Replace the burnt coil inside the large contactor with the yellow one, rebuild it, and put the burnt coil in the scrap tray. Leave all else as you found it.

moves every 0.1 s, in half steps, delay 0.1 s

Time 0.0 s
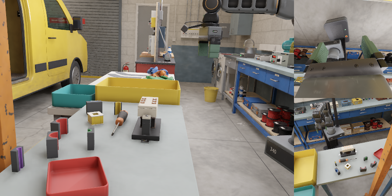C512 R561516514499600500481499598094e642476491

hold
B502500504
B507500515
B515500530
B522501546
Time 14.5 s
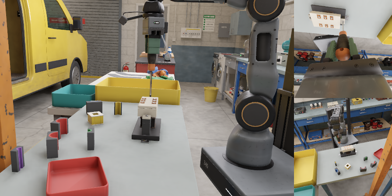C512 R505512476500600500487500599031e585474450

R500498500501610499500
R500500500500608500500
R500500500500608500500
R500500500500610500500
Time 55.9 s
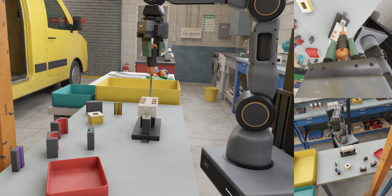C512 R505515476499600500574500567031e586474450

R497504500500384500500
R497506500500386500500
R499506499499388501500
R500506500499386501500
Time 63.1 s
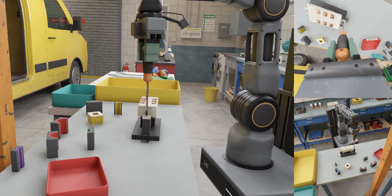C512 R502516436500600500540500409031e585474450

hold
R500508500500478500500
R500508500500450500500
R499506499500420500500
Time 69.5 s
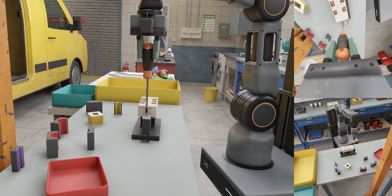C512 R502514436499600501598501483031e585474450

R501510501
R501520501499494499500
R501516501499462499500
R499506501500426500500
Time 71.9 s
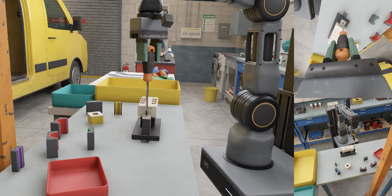C512 R502516436500600500427500432031e585474450

R500506500500392500500
R500506500500408500500
R499506501500444500500
hold
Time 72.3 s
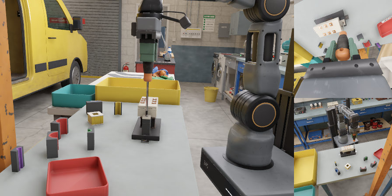C512 R502516436500600500488500401031e586474450

R499506501501494499500
R499506499501498499500
hold
R500504500
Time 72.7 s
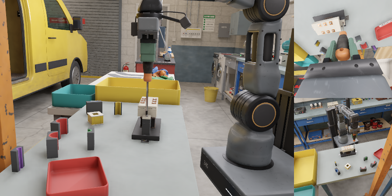C512 R502516436500600500493500400031e585474450

R500494500
R500484500500506500500
R500484500500538500500
R500494500500574500500
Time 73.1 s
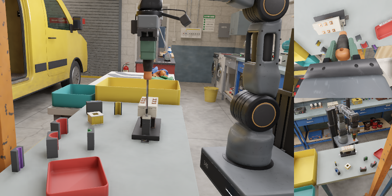C512 R502514436500600500488501401031e585474449

R500500500500596500500
R500500500500606500500
R500498500501612499500
R500500500501612499500
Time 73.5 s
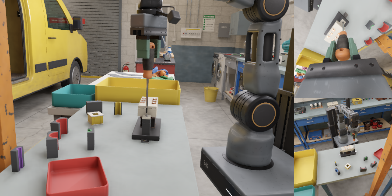C512 R502513436500600500426500433031e585474449

R500500500503612500500
R500500500501612501500
R500500500500612500500
R500500500500612500500
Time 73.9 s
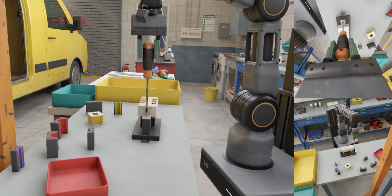C512 R502513436500600500400500508031e585474449

R500498500501614499500
R500498500501614499500
R499500501500614500500
R499500501500612500500
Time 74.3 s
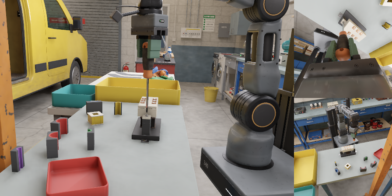C512 R502513436500600499448501585031e585474450

R500500500500612500500
R500500500503612500500
R500500500503612500500
R500498500500612500500
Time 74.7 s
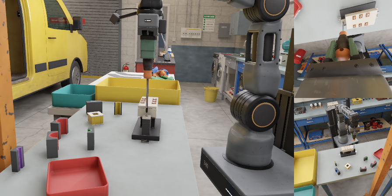C512 R502513436500600500517500599031e585474450

R500498500500614500500
R500500500500612500500
R500500500500612500500
R500500500500612500500
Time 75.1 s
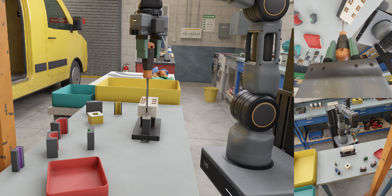C512 R502513436500600500584500554031e585474450

R501498501501606501500
R500500500503592500500
R500500500500556500500
hold
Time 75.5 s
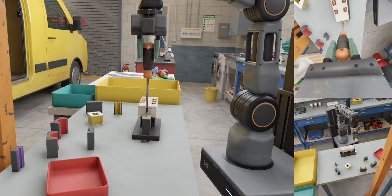C512 R502513436500600501599501486031e585474450

hold
hold
R500510500501500499500
R500520500501494499500
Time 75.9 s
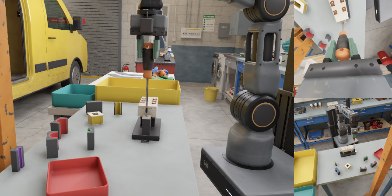C512 R502514436499600500599501483031e586474450

R500516500500462500500
R500506500500428500500
R500504500500404500500
R500504500500392500500
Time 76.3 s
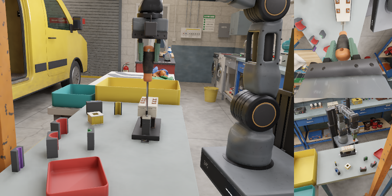C512 R502516436499600501598501518031e586474450

R500504500499386499500
R499504501499386499500
R499504501500386500500
R500504500500386500500
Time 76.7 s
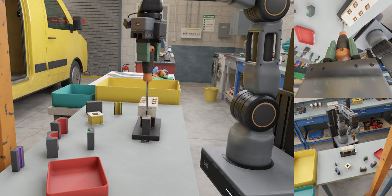C512 R502516436499600500554501584031e586474450

R500504500500386500500
R500504500500384500500
R500504500500386500500
R500504500500386500500
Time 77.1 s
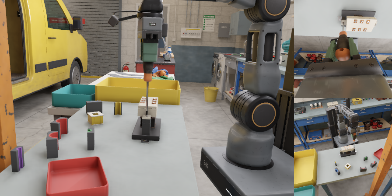C512 R502516436499600499475501597031e586474450

R499504501500386500500
R499504501500386500500
R500504500500386500500
R500504500500386500500
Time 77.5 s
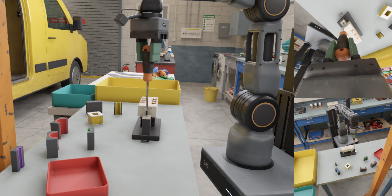C512 R502516436500600499407500538031e586474450

R500504500499386501500
R500504500499386501500
R499504499500386500500
R499504499500386500500
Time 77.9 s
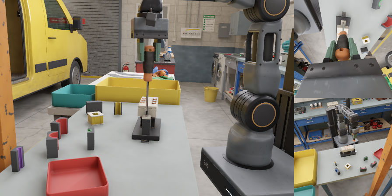C512 R503516436500600499406500467031e586474450

R499504501497386500500
R499504501497386500500
R500504500499394501500
R499504499500406500500
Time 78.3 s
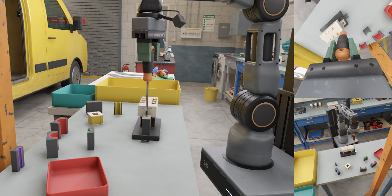C512 R502516436501600500459500409031e585474450

R500504500500442500500
hold
hold
hold
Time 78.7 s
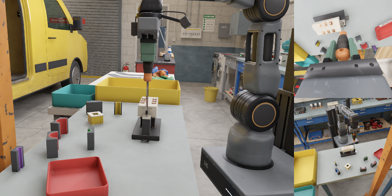C512 R502515436501600500492500400031e585474449

R500494500
R500484500500506500500
R500486500500536500500
R500494500500572500500
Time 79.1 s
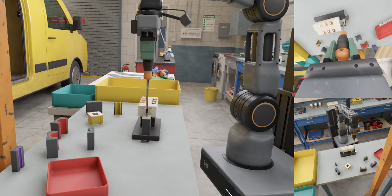C512 R502514436501600500488500401031e585474449

R500498500500596500500
R500498500500608500500
R500500500500612500500
R500500500501612499500
